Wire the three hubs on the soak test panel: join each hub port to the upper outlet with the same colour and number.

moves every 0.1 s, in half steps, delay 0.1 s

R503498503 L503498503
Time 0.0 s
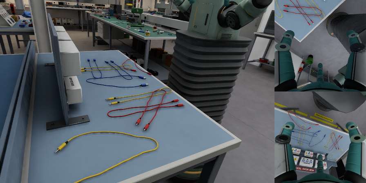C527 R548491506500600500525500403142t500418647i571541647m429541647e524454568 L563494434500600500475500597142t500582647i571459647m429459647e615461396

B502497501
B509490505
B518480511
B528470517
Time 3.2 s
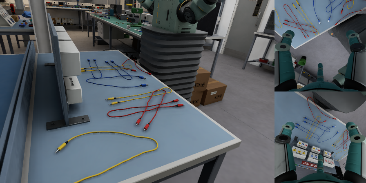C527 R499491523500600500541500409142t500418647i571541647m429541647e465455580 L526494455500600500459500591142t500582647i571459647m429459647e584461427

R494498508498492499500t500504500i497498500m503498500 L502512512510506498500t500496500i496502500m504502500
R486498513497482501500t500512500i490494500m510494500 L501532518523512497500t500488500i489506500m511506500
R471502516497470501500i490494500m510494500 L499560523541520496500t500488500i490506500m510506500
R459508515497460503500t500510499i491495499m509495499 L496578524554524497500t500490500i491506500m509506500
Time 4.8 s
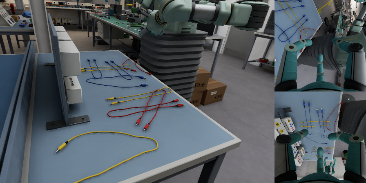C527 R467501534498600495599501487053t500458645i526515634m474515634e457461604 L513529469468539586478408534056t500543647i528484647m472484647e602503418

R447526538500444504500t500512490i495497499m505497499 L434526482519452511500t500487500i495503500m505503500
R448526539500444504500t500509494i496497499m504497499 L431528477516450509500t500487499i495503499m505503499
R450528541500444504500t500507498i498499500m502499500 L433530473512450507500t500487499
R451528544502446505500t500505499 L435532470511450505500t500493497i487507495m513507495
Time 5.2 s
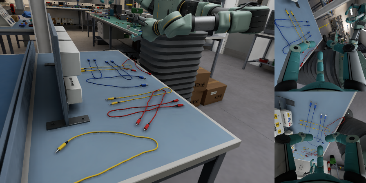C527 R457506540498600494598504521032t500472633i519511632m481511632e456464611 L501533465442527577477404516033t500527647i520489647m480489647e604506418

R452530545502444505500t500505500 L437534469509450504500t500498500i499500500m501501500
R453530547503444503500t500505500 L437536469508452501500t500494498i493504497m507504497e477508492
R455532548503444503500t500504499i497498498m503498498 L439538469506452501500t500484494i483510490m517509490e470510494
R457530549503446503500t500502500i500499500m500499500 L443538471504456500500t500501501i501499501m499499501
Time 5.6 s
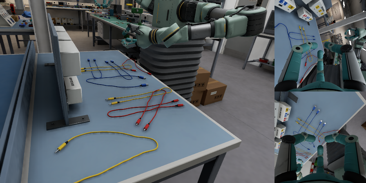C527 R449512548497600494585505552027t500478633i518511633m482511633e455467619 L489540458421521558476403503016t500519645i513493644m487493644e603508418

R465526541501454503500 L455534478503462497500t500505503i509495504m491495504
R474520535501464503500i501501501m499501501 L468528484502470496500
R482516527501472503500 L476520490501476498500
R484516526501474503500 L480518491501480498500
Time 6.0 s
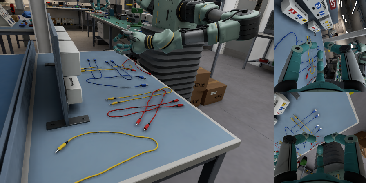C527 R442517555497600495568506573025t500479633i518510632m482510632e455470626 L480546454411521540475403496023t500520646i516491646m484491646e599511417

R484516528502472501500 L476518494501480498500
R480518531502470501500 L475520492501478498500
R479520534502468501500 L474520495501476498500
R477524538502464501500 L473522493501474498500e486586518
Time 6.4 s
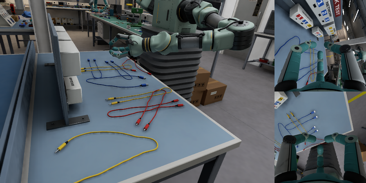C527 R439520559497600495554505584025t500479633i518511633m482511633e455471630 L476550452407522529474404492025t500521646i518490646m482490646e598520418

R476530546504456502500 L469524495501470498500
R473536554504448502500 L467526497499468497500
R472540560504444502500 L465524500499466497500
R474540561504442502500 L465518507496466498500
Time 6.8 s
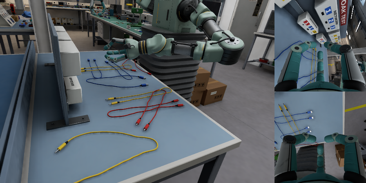C527 R434526567498600497529504596025t500479633i518511633m482511633e456474635 L470555450404524512474404487025t500521646i518490646m482490646e595536422

R476540561504442502500 L465512515496468500500
R478540562504442502500 L465502520493470501500
R479540563503444499500 L467494525490474502500
R483540560503444499500 L469484530489476506500
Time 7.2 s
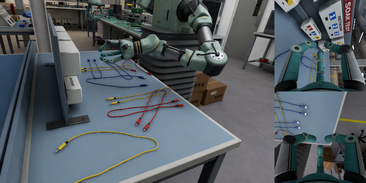C527 R429533577498600498494502600025t500479633i518511633m482511633e458478643 L463557452403524493477404485025t500521646i518490646m482490646e586551428

R486540557503448499500 L472476536486478507500
R490536553503452499500 L474466541485480509500
R494528543503462499500 L477456543484484511500
R498518530503472499500 L483454540486486513500
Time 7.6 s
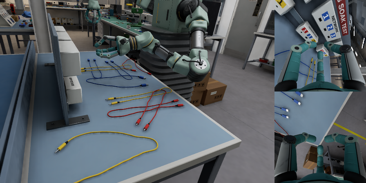C527 R427541587500600499464501593025t500479633i518511633m482511633e460481650 L458553457404519479483402491025t500521646i518490646m482490646e574563436

R500508515 L487458536488490512500
L492468525490494509500
L496480514
hold
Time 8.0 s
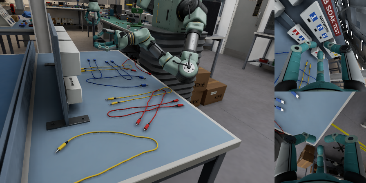C527 R426543591500600500456500590025t500479633i518511633m482511633e461483652 L455546463404511472489401497025t500521646i518490646m482490646e565569443

hold
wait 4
R504494500 L504496500
hold
hold
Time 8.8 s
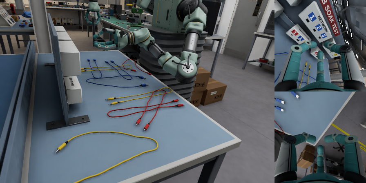C527 R426543590500600500456500590025t500479633i518511633m482511633e461483652 L455546463404511472490401498025t500521646i518490646m482490646e564569443

hold
R509500480500490500500 L505488493
R517506455500480500500 L507482488
R529514417500464500500 L508476486
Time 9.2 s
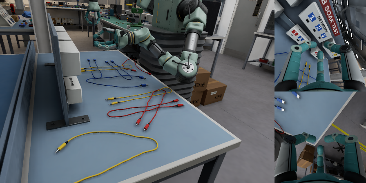C527 R427542589500600500453500588025t500479633i518511633m482511633e461482652 L455545463404511472490401498025t500521646i518490646m482490646e564569443

R536520391500452500500 L508482486502498501500
R541524374500444500500 L506486492
R543526370500442500500
R543526370498440499500
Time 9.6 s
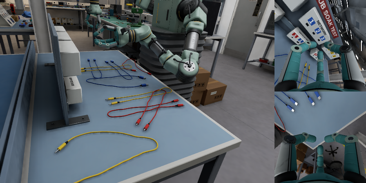C527 R432547570500600500430500572025t500479633i518511633m482511633e455482639 L456542461405511472490401497025t500521646i518490646m482490646e564567441

R543524370497440501500
R542524372497442501500
R543526370499442502500
R540528371500442500500
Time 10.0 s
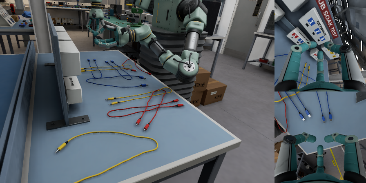C527 R440551547500600500409500542025t500479633i518511633m482511633e449483619 L456542461405511472490401497025t500521646i518490646m482490646e564567441

R537530372500440500500
R523538375498438499500
R504548380498440499500
R474564393497458501500
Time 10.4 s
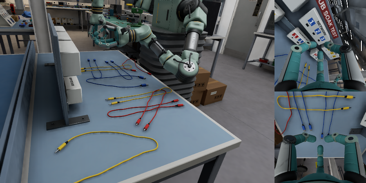C527 R445558524500600500400500506025t500479633i518511633m482511633e448485596 L456542461405511472490401497025t500521646i518490646m482490646e564567441

R449574411
R425582431
R414582448
R414576463499500502500
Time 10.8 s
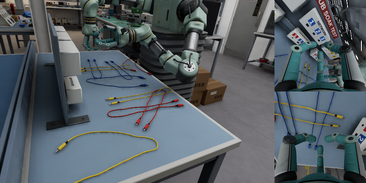C527 R436571508501600500400501492025t500479633i518511633m482511633e450494577 L456542461405511472490401497025t500521646i518490646m482490646e564567441

R425564472
R445546481
R465528489
R484512497
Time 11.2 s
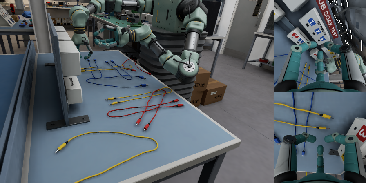C527 R424582502501600500400501492025t500479633i518511633m482511633e455506564 L456542461405511472490401497025t500521646i518490646m482490646e564567441

hold
hold
R500498504
hold
hold
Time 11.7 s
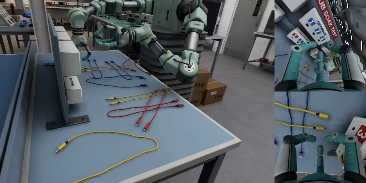C527 R422583502500600500400500492025t500479633i518511633m482511633e456508562 L457542461405511472490401497025t500521646i518490646m482490646e564567441

hold
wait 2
R504496506 L500496504
R503496508 L499496506
R503496508
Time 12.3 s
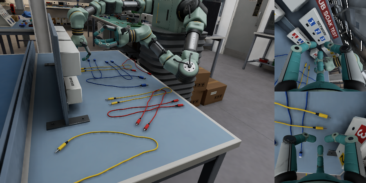C527 R422584502500600500400500492025t500479633i518511633m482511633e456508562 L456542461405511472490401497025t500521646i518490646m482490646e564567441

hold
hold
R504504500499502502500
R506514492497506503500
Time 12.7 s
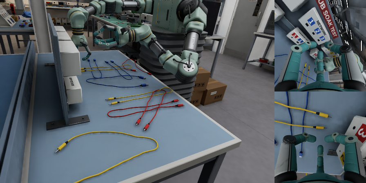C527 R422583502500600500400500492025t500479633i518511633m482511633e456508563 L456542461405511472490401497025t500521646i518490646m482490646e564567442

R511534481495510507500
R512546472493514510500
R512548477
R507538488498506506500
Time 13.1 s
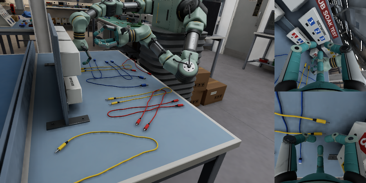C527 R423590498496600497400496499025t500479633i518511633m482511633e457511561 L456542461405511472490401497025t500521646i518490646m482490646e564567442

R503526497
R504520502
R503512503
R502508505
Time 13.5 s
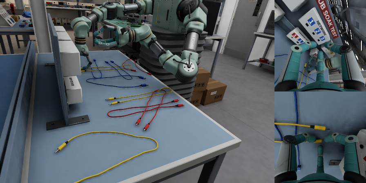C527 R423595496494600497400494500025t500479633i518511633m482511633e459516559 L456542461405511472490401497025t500521646i518490646m482490646e564567442

hold
hold
hold
hold
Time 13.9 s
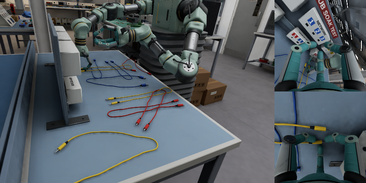C527 R423596497494600497400494500025t500479633i518511633m482511633e459517558 L456542461405511472490401497025t500521646i518490646m482490646e564567442

hold
hold
hold
hold
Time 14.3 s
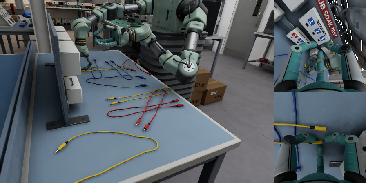C527 R423596497494600497400494500025t500479633i518511633m482511633e459517558 L456542461405511472490401497025t500521646i518490646m482490646e564567442

R503498503t500504500i497498500m503498500
Rt500505500i496497500m504497500
R503500503t500505500i496497500m504497500
Rt500504500i496497500m504497500
Rt500504500i496498500m504498500
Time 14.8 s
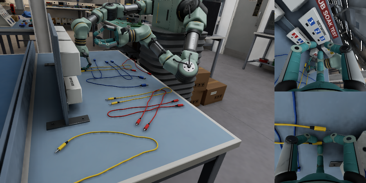C527 R423596496494600497400494500017t500484633i515508633m485508633e459517558 L456542461405511472490401497025t500521646i518490646m482490646e564567442

Rt500504500i495498500m500501500
Rt500504500i495498500m499500500
Rt500499500i495497500
Ri496497500
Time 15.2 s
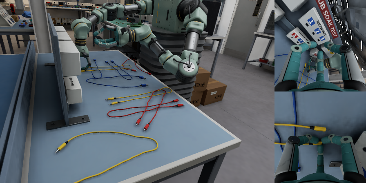C527 R423596496494600497400494500010t500488633i510506633m486509633e459517558 L456542461405511472490401497025t500521646i518490646m482490646e564567442

Rt500502499i499499498m503498498
Rt500506497i495497495m507496495
Rt500509495i491496492m511494493
Ri490495492m511494492
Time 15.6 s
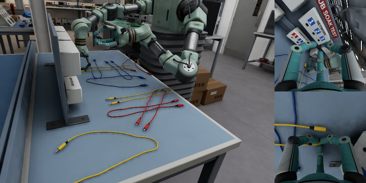C527 R423597496494600497400494500007t500489632i508504632m487507632e459517558 L456542461405511472490401497025t500521646i518490646m482490646e564567442

Ri491496494
R502492505498502499500
R506488507499506497500i492498495
R517486512502514494500
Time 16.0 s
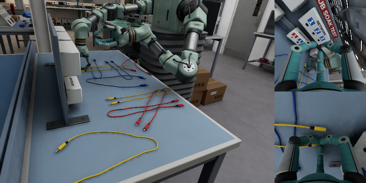C527 R423597496494600497400494500004t500491631i506502631m488507631e459517558 L456542461405511472490401497025t500521646i518490646m482490646e564567442

R528490516504520491500
R533496519504520491500
R530500517503516493500
R519502512
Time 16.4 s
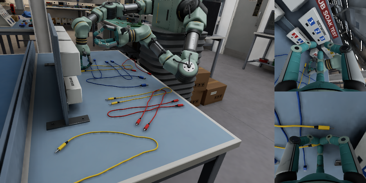C527 R427595498498600499401498510004t500491631i506502631m488507631e458516560 L456542461405511472490401497025t500521646i518490646m482490646e564567442

R509504508
hold
hold
hold
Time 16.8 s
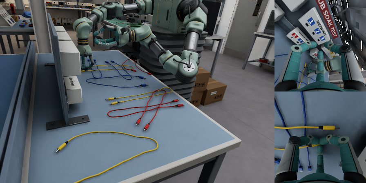C527 R429596500500600500401500514004t500491631i506502631m488507631e457516561 L456542461405511472490401497025t500521646i518490646m482490646e564567442

Rt500505496i494499496m508496495
Rt500502499i498500499m503498499
Rt500499500i501500500m499500500
Rt500498500i502501500m498501500
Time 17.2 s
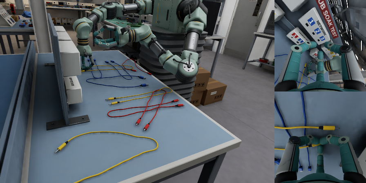C527 R429596499500600500401500514004t500491631i506502631m488507632e457516561 L456542461405511472490401497025t500521646i518490646m482490646e564567442

Rt500496500i503502500m497501500
Rt500495500i504502500m496502500
Rt500491500i509506501m494503500
Ri508506501m497502500
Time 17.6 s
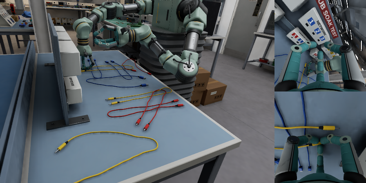C527 R429596499500600500401500514011t500487632i509504631m485509632e457516561 L456542461405511472490401497025t500521646i518490646m482490646e564567442

Rt500495500
Rt500498501i503503501m500500501
hold
hold
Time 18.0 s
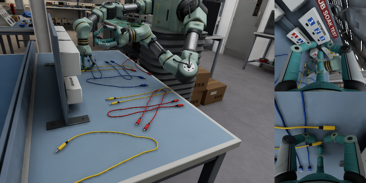C527 R429596499500600500401500514025t500479632i517510632m481511632e457516561 L456542461405511472490401497025t500521646i518490646m482490646e564567442

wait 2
R503496503
R503488503
R502478505
R502460510
R504446517
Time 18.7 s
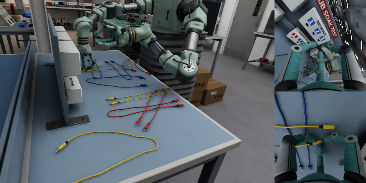C527 R429594500500600500401500514026t500479633i518510633m482511633e457515561 L456542461405511472490401497025t500521646i518490646m482490646e564567442

R506442527
R507450535
R506466531
R503478523
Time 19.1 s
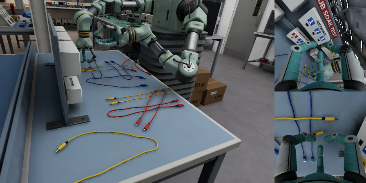C527 R429586504500600500401500514026t500479633i518510633m482511633e454508567 L456542461405511472490401497025t500521646i518490646m482490646e564567442

R503488512 L501496503
hold
hold
hold
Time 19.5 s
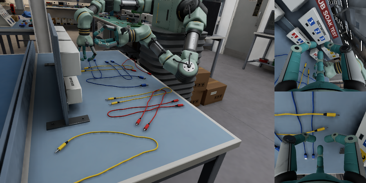C527 R430584505500600500401500514026t500479633i518510633m482511633e452506570 L456542461405511472490401497025t500521646i518490646m482490646e564567442

hold
hold
hold
R501498503
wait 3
R516482509500514500500
R530462515500532500500
R554432526500558500500
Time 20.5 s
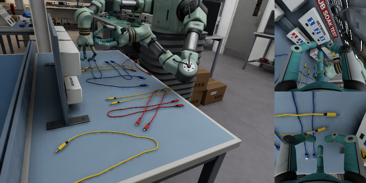C527 R431583506500600500402500518026t500479633i518510633m482511633e452505570 L456542461405511472490401497025t500521646i518490646m482490646e564567442

R569416532500578500500
R570418530500592500500e489458545
R553440523500594500500
R511496505501572498500
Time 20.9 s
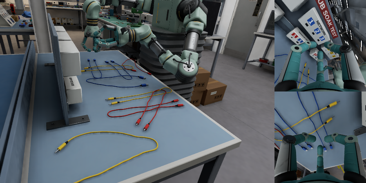C527 R442570510499600500420500560026t500479633i518510633m482511633e450496579 L456542461405511472490401497025t500521646i518490646m482490646e564567442

R471546487501544498500
R447578477
R445578476500506500500
R458558482
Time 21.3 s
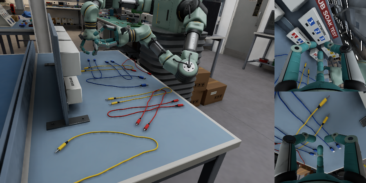C527 R437577508501600500438500579026t500479633i518510633m482511633e450501577 L456542461405511472490401497025t500521646i518490646m482490646e563567442

R473536491
R488516497
hold
hold
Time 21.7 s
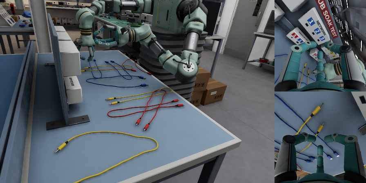C527 R432584506501600500439500579026t500479633i518510633m482511633e452507572 L456542461405511472490401497025t500521646i518490646m482490646e563567442

L501498503
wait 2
R498504499
R492514492
R485532485
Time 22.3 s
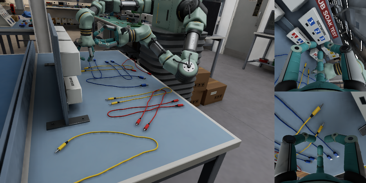C527 R432584506500600500439500579026t500479633i518510633m482511633e452508572 L456542461405511472490401497025t500521646i518490646m482490646e563567442

R479546478
R482546481499502502500
R490538489
R496526498
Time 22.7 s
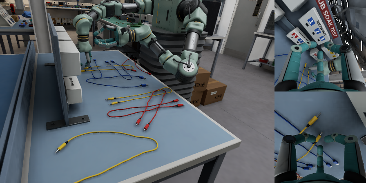C527 R428592502500600500439500579026t500479633i518510633m482511633e455514565 L456542461405511472490401497025t500521646i518490646m482490646e563567442

R501518503
R503512503
R503506503
R501502503
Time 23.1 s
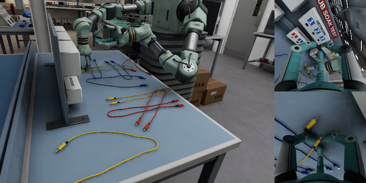C527 R428596501500600500439500579026t500479633i518510633m482511633e456517564 L456542461405511472490401497025t500521646i518490646m482490646e563567442

hold
hold
hold
R503498503t500505500i497498500m504498500
Rt500506500i496497500m505497500
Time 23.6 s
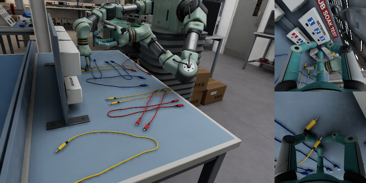C527 R428596501500600500439500579025t500479633i518510633m482510633e456517563 L456542461405511472490401497025t500521646i518490646m482490646e563567442

Ri496497500
Rt500504500i496498500m505497500
Rt500504500i496498500m505497500
Rt500499500i495498500m501500500
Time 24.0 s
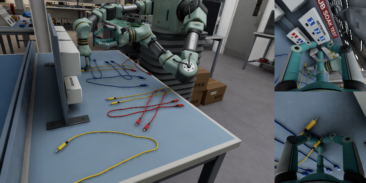C527 R428597501500600500439500579013t500485633i513507633m487507633e456517563 L456542461405511472490401497025t500521646i518490646m482490646e563567442

Ri496497500
Ri496497500
Ri496497500
Ri495497500
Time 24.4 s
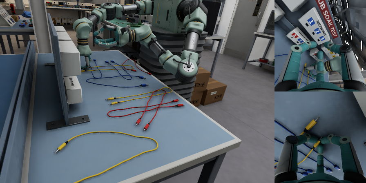C527 R428597501500600500439500579011t500484633i508505633m488508633e456517563 L456542461405511472490401497025t500521646i518490646m482490646e563567442

Rt500504498i497498497m504497497
Rt500507496i494497494m508495494
Rt500509494i492495491m511494492
Rt500508495i493494493m508495494
